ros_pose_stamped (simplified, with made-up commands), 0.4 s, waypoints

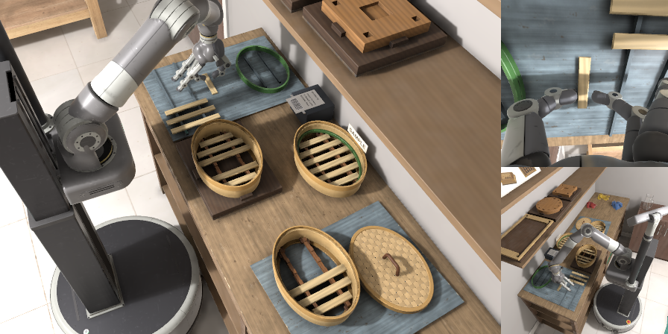R 524 345 863, -6 0 -100, -100 -3 6, 23, tips 0 -25 158, 30 124 157, 0 22 160, -30 122 159. Base. Camera 148 -1014 2134, 23 57 -79, 93 -37 0
pose: {position: {x: 0.5235, y: 0.3448, z: 0.8627}, orientation: {x: 0.719, y: -0.694, z: -0.023, w: 0.022}}
gripper: {position: 0.0234}
thumb: {thumb_x: 0.0000, thumb_y: -0.0246, thumb_z: 0.1581}
index: {index_x: 0.0303, index_y: 0.1245, index_z: 0.1571}
middle: {middle_x: 0.0000, middle_y: 0.0221, middle_z: 0.1601}
ring: {ring_x: -0.0303, ring_y: 0.1222, ring_z: 0.1593}
base: {forward: 0.0000, left: 0.0000, turn_left: 0.000}

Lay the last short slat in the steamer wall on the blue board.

pose: {position: {x: 0.5222, y: 0.3445, z: 0.8352}, orientation: {x: 0.717, y: -0.697, z: -0.023, w: 0.021}}
gripper: {position: 0.0233}
thumb: {thumb_x: 0.0000, thumb_y: -0.0244, thumb_z: 0.1573}
index: {index_x: 0.0303, index_y: 0.1244, index_z: 0.1572}
middle: {middle_x: 0.0000, middle_y: 0.0222, middle_z: 0.1600}
ring: {ring_x: -0.0303, ring_y: 0.1254, ring_z: 0.1561}
base: {forward: 0.0003, left: 0.0000, turn_left: 0.000}
